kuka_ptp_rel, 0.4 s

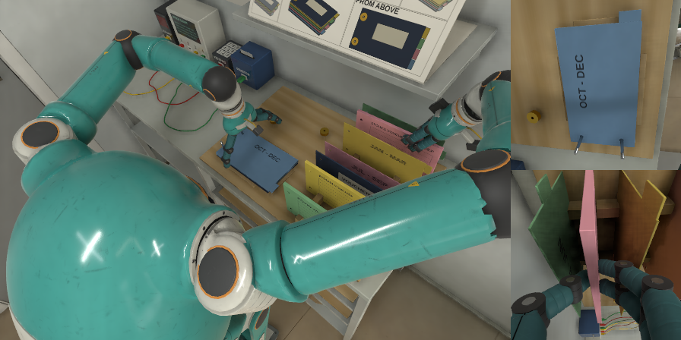R joints -43 131 45 75 -25 62 4, 538 -385 146, 13 48 -87, -97 26 -1, 2, tips 0 -11 145, 12 8 146, -12 8 146. L joints 109 40 -72 119 -99 89 -98, 403 -14 115, 16 -6 -99, -92 34 -17, 126, tips 0 92 134, 12 -91 135, -12 -91 136. Torso joints 398. Base. Camera -37 -397 786, 44 40 -81, 49 -86 -16

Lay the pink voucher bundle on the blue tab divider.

R: PTP_REL {A1 9.64, A2 -3.63, A3 -1.08, A4 -6.94, A5 -3.17, A6 14.06, A7 1.30}
R: GRIP(0.0)
R: SET_middle({middle_x 0.0, middle_y -1.1, middle_z -0.2})
L: PTP_REL {A1 4.80, A2 -1.60, A3 2.48, A4 6.63, A5 -3.44, A6 1.55, A7 6.03}
